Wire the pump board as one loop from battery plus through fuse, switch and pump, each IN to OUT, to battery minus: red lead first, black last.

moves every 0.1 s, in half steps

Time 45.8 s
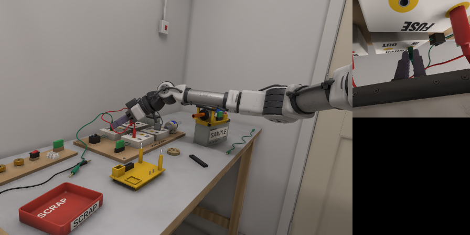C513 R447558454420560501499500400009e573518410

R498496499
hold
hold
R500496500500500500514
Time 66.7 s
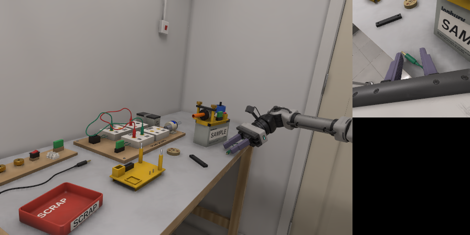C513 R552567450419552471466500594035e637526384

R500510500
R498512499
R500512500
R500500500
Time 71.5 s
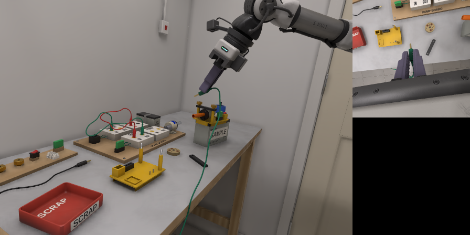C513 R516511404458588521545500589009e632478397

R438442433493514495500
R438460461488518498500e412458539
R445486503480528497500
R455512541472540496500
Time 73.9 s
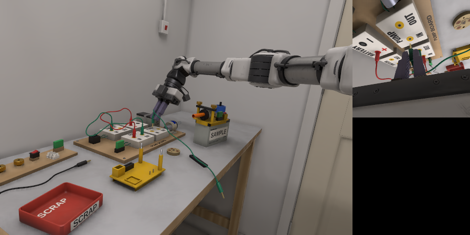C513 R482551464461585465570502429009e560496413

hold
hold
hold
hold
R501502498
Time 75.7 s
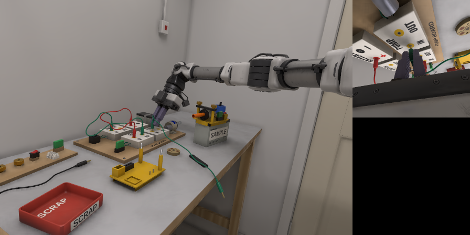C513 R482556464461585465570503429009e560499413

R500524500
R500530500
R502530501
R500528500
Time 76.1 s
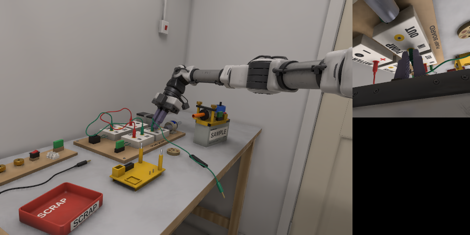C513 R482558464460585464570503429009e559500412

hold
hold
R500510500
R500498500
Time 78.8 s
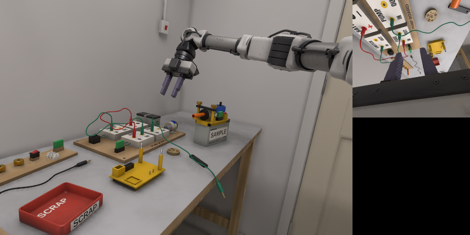C513 R494525456473588460586503449036e572483414

R528512461508436495500
R525514467510434495500
R525512469510434497500
R526514471510436497500
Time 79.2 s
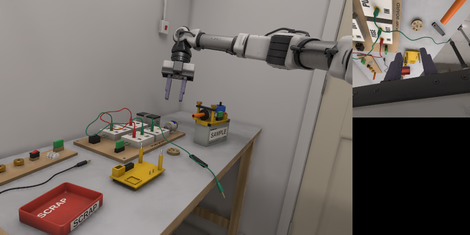C513 R500528449495591459600503494036e571482414

R525514473511436500500e509482499
R524516475510436502500e515480499
R524514477510436502500e516472497
R522516476509436504500e520470497
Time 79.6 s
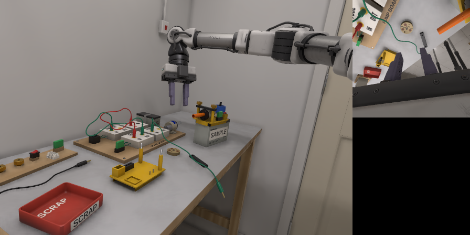C513 R504531444511594468592503539036e574478414

R522516476509436505500
R520514476509434505500
R520514476508434507500
R517516477507436509500
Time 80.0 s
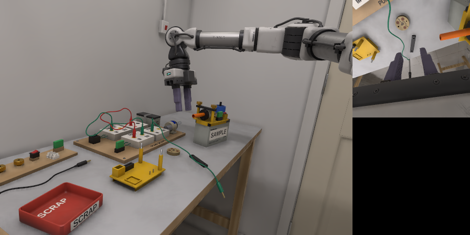C513 R508534440518596480568503574036e580475414

R517516477507436509500
R516516476505436510500
R516516476503436510500
R516516476502436511500
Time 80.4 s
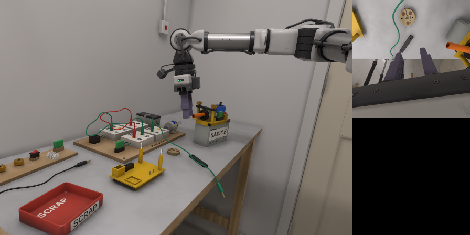C513 R512538434517598494521502598036e588475413

R516516476502436511500
R514516475500436511500
R514516473498436510500
R514516473498436512500
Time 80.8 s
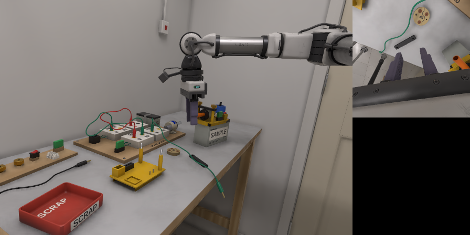C513 R515541429511599501475502597036e597477412

R514516473496436511500
R513516473495436509500
R513518471495436509500
R514518469492436510500
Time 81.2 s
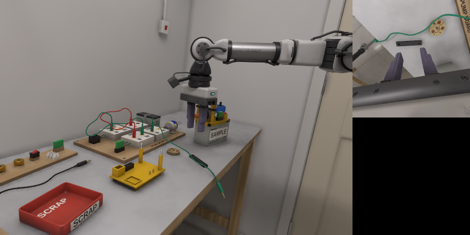C513 R518545423503600501434501575036e605481411

R516516470492436510500
R516516470491436507500
R515516472492434505500
R515516472490434505500
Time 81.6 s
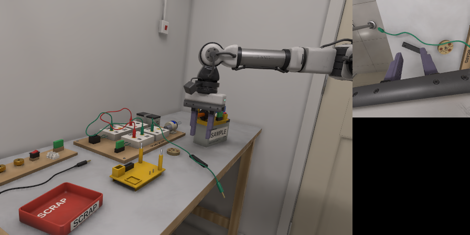C513 R521548417499600495407500537036e612485409

R516518470489436502500
R518518468489436502500
R518516468489436502500e507524498
R520516469489436500500
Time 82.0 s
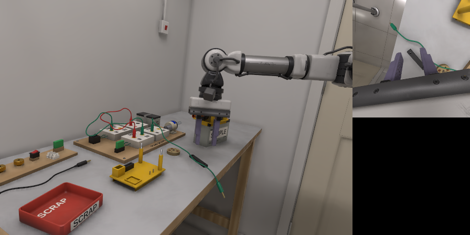C513 R525552410501599487400500491036e614490408

R520516471490434498500
R520516471489434496500
R520516471489436496500
R521516472491436495500
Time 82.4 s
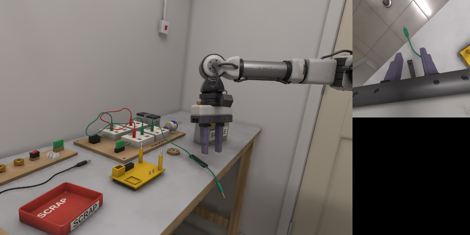C513 R529555404511598482415500447036e613492408

R521520474491442495500
R520524476493452495500
R519534479495468496500
R516538485498482499500
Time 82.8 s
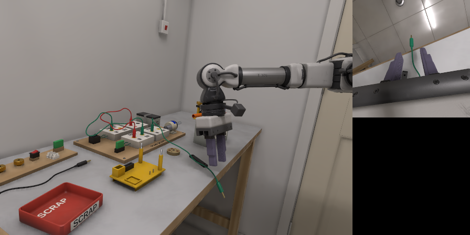C513 R533560400519597483434500424036e612493409

R512534490
R507524492
R504512495
hold
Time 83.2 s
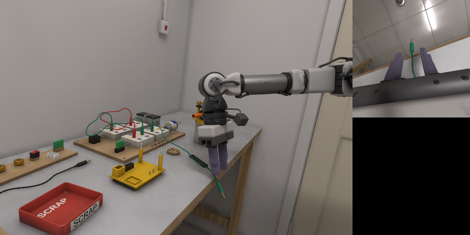C513 R535566398519597483437499423036e613496408

hold
R502502501503500503492
R503508499508500507488
R507514494513500516500
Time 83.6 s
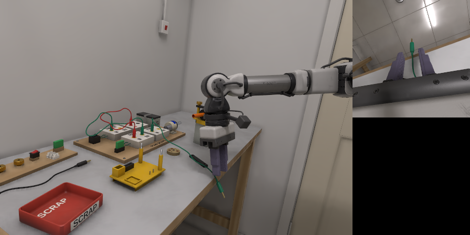C513 R535567398516598487437500423024e615496407

R507518492516500519500e550516476
R507524494516502519500e542522475
R504526495512502513500e531518482
R501528498506500507500e514518490
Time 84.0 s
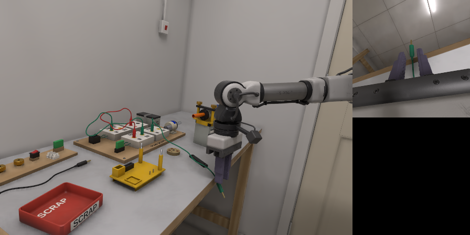C513 R537572397504600497436500423024e623500403

R500528500
R497524501
R499514502
R500506500
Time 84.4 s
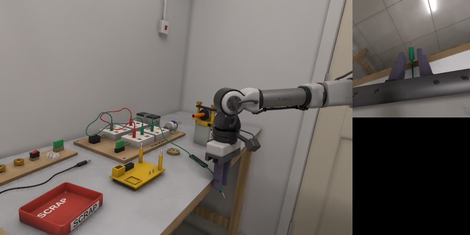C513 R536576397504600497436500423024e623502402

hold
hold
hold
R500500500500500500476
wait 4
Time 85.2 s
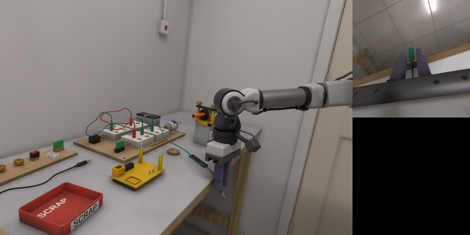C513 R536576397504600497436500423013e623502402

hold
hold
hold
R500492500
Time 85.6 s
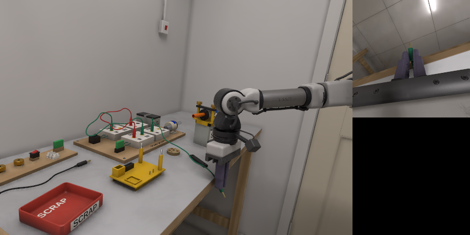C513 R536576397504600497436500423009e623502402

R500480500
R500462500
R500446500
R499440502
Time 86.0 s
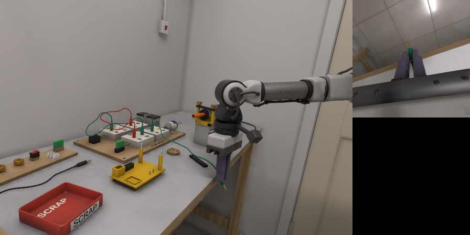C513 R536569397504600497436500423009e624498403

R494446504
R494462504
R495482502
hold
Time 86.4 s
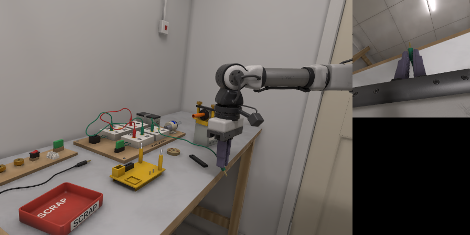C513 R535560398504600497436500423009e623493403

hold
hold
R490492509e494504504
R474482522
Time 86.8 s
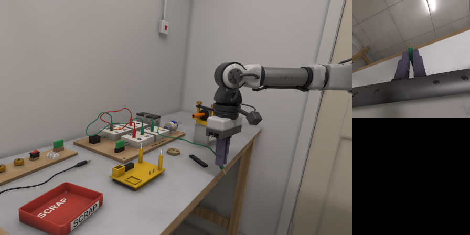C513 R534559399504600497436500423009e623494404

R451466539503500503500
R433454554506498507500
R419446566510496514500
R411446571514494520500
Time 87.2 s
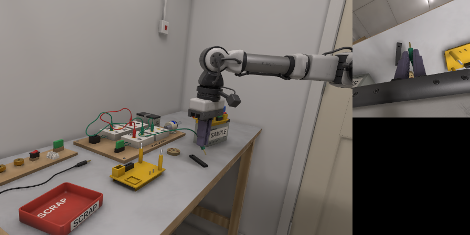C513 R519549410497600501438499422009e613490408

R408448574517494523500
R405450575519494524500e456496515
R405454575519494524500e454504515
R404456577518494526500e450504513
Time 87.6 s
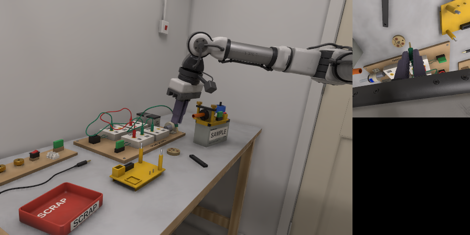C513 R500539426481597513441499419009e603489412

R404458577518494526500
R402462578518492526500
R400468578520492525500
R399474579520494525500
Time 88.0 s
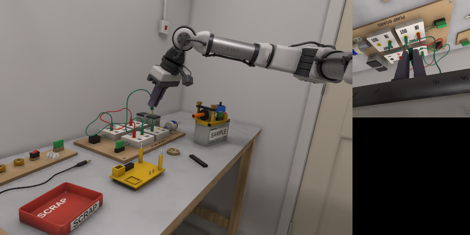C513 R479532442463590523446499416009e592489414

R399484579518494526500
R402496578516494525500
R408518574516496521500
R419540566513496516500
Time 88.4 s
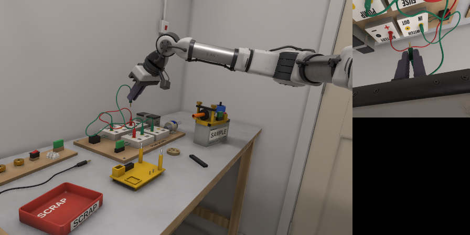C513 R460532457449580530449500414009e578493415

R441562548e446546495
R462574533504500506500
R481572516
R493560506502500501500
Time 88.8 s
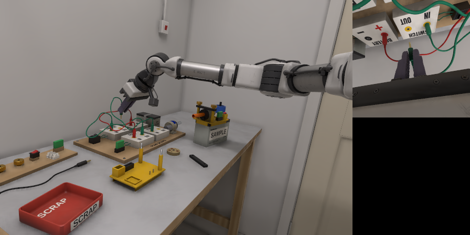C513 R452546463446578532449501414009e570502414

R498542499
R498526499
R500514500
R502506501
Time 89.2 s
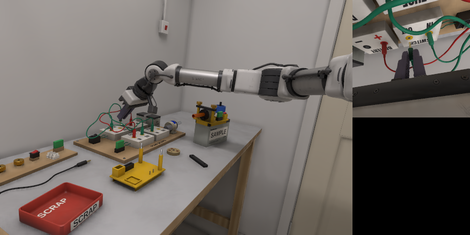C513 R452551463446578532450501414009e569504413

hold
hold
R500502500
R498504499
R499506497
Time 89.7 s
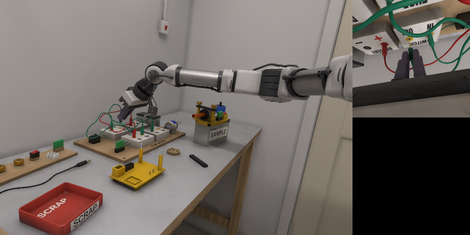C513 R452552463446578532450501414009e569505413

R499508497
R500510500
R500512500
R500514500
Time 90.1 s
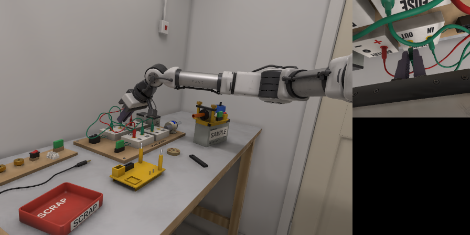C513 R452554463446578532450501414009e569506413

R500514500
R500510500
hold
hold
R500514500
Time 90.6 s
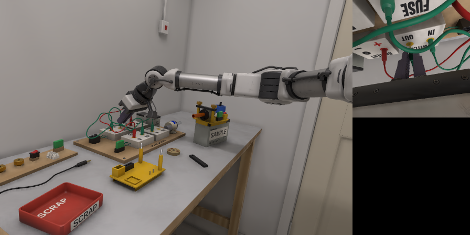C513 R452555463446578533450501414009e569506413

R500524500
R500530500
R500530500
R500530500
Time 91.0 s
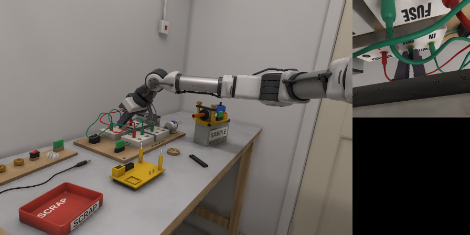C513 R452557463445577533450501414009e569508413

hold
hold
hold
hold
R500508500
